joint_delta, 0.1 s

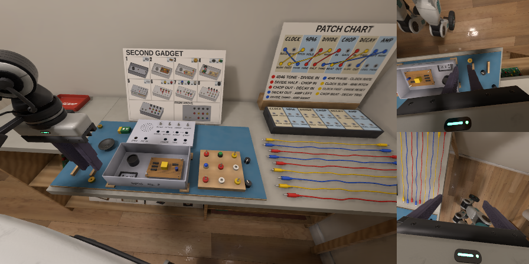R joints 165 79 -129 117 -62 115 -70, 300 -386 253, 0 0 -100, -94 -33 0, 128. L joints 95 96 -85 133 -83 98 54, 285 384 92, 0 0 -100, -27 96 0, 27. Torso joints 303. Base. Camera 148 24 455, 68 21 -70, 30 -95 0

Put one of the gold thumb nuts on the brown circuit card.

R495503503502497499500500 L546545424500469486647500 T502
